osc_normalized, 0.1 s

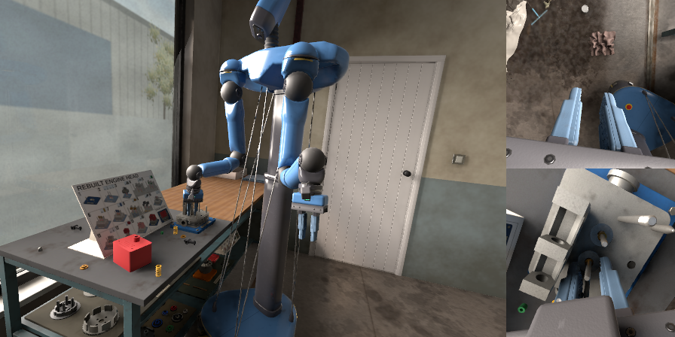R 285 -218 72, -8 -18 -98, -91 41 0, 24. L 286 471 227, 10 14 -98, 26 -96 -11, 24. Base. Camera 868 831 527, -68 -72 -17, -73 67 8

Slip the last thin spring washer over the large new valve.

[0.000, 0.000, 0.000, 0.000, 0.000, 0.000, 0.18, 0.000, 0.000, 0.000, 0.000, 0.000, 0.000, 0.49, 0.000, 0.000, 0.000]
